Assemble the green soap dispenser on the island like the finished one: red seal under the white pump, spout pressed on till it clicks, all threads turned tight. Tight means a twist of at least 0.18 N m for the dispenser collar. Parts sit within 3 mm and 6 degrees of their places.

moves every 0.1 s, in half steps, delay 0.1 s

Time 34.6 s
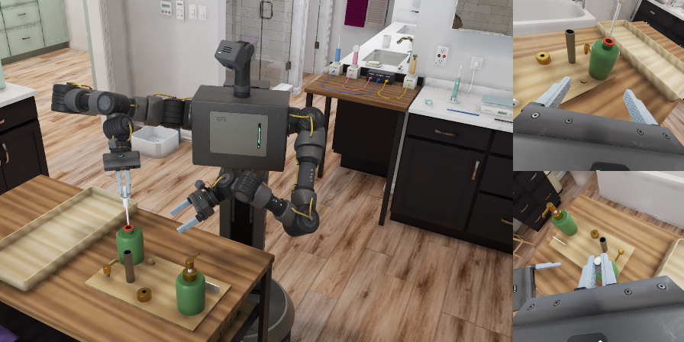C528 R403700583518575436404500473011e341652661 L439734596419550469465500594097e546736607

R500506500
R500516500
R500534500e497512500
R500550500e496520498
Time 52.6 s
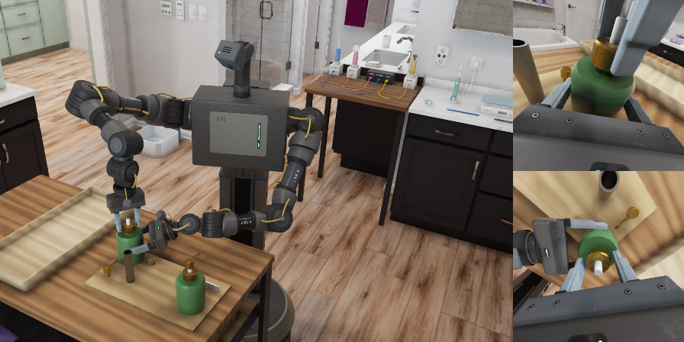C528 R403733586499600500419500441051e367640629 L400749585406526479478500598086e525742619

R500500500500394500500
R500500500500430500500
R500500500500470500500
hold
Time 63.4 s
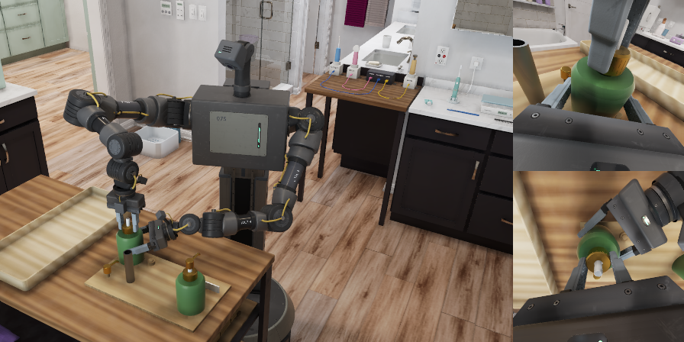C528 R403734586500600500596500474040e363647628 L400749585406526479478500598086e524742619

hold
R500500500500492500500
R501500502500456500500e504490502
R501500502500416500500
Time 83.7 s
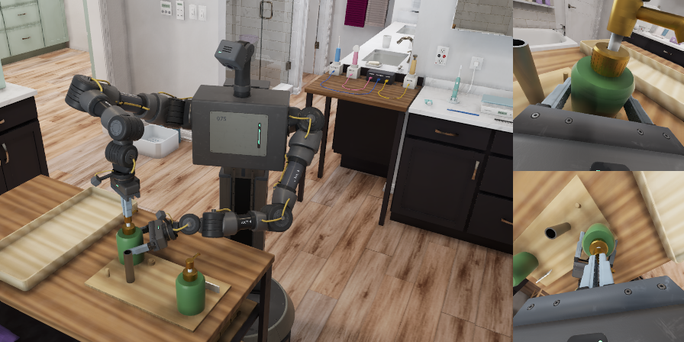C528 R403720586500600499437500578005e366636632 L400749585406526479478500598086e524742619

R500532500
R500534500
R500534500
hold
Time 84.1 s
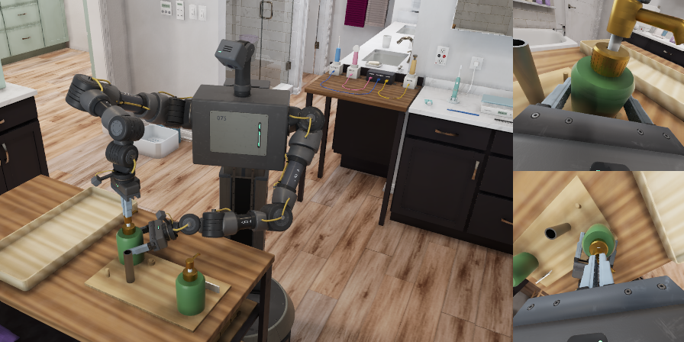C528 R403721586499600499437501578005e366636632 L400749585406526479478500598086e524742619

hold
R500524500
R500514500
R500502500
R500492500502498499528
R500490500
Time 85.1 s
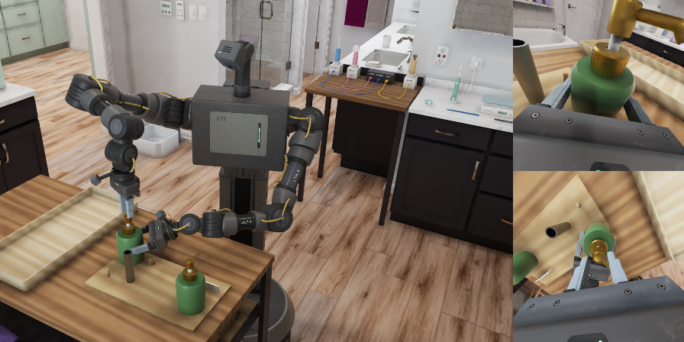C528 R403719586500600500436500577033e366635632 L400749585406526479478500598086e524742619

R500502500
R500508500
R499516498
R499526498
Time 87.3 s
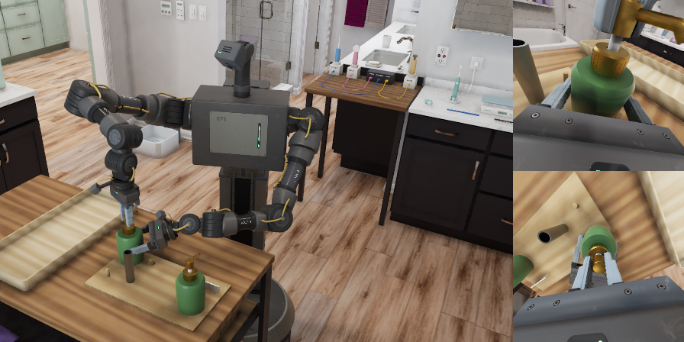C528 R402727585500600500437500577023e365640630 L400749585406526479478500598086e525742619

hold
R500498500
L501500502
hold
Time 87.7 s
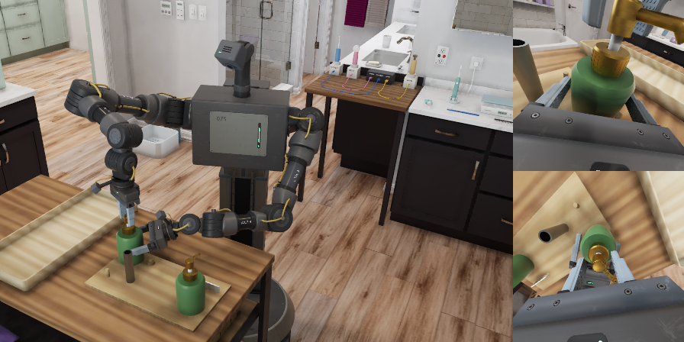C528 R402726585500600500437500577046e365639631 L400749585406526479478500598097e524742619

R501496502 L506500501
R501488502 L512496504
R503472500 L529490506
R502458499e508466514 L547486511
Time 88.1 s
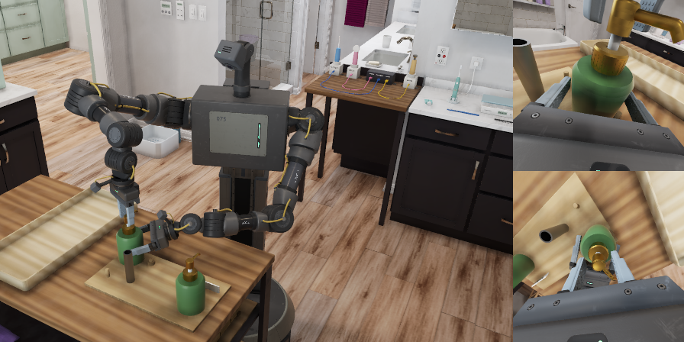C528 R402725585500600500437500577046e365639631 L401749585406526479478500598097e526743619

R492448506497498502524e506456525 L562482512
R477448516491494509500e492458540 L569480515
R460454530486488512500e475468552 L573474517502500499500
R444464539483484517500e468466566 L573468517503500493500
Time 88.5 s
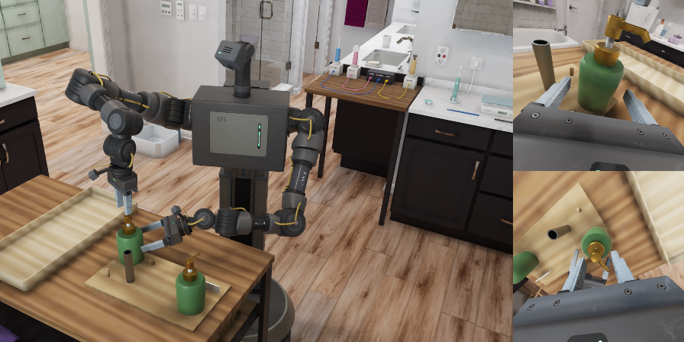C528 R400715587497600496435501576052e365632635 L413745588406526479478500598097e536746619

R433470544481482518500e465466576 L580460517502498486500
R435472546479480519500e462478578 L583456517505496482500
R438470544479482519500 L588452517505494479500
R438472544481482521500 L586452518507496478500
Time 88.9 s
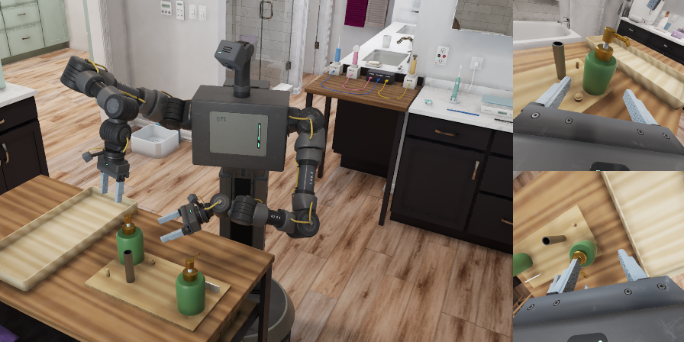C528 R387709596486597482425502566070e358626650 L429738591409535478476500597097e548745615

R447476535484484516500 L572458513505496479500
R461484525489488512500 L550472509504498485500
R478490513493494507500 L530484504503498490500
R492496506
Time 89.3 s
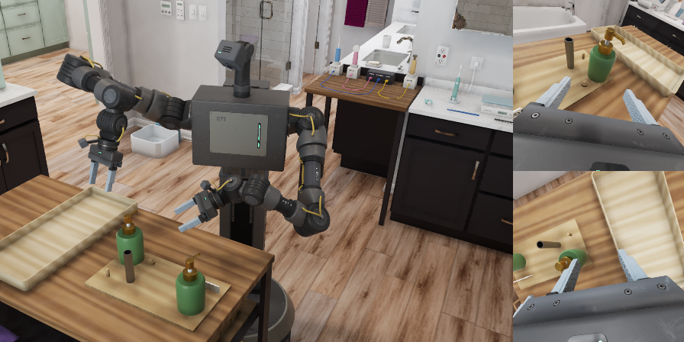C528 R378705602479593470419500559070e350628663 L442730594414546476474500596097e554734604

hold
L500500500
hold
hold
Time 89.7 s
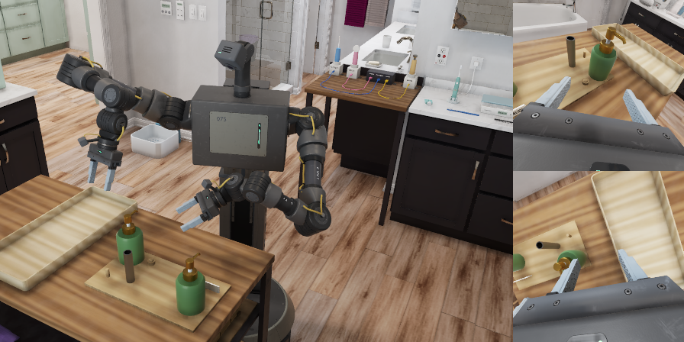C528 R377704602478593469419500558070e350628664 L443730594415547476473500596097e555731602

hold
hold
hold
hold
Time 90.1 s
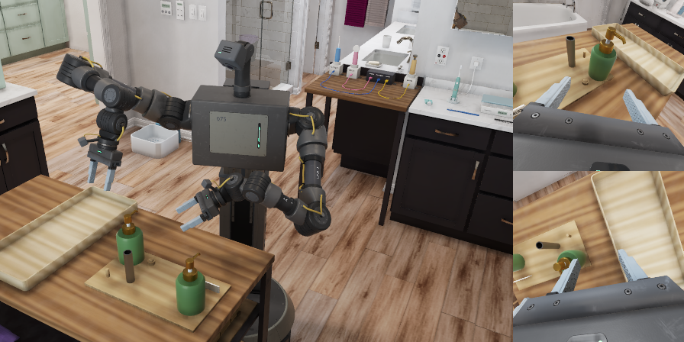C528 R377704602478593469419500558070e350628664 L443730594415547476473500596097e554731602

hold
hold
hold
hold
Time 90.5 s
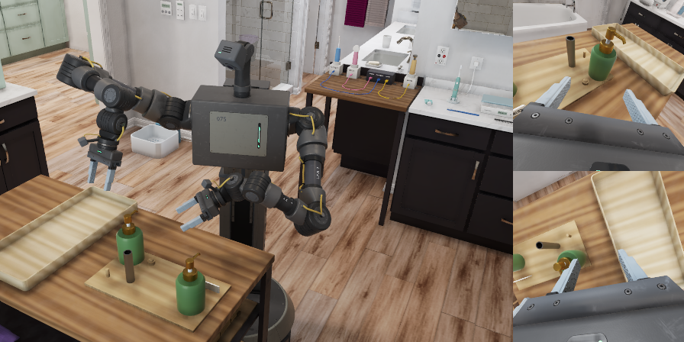C528 R377704602478593469419500559070e350628664 L443730594415547476473500596097e554731602

done
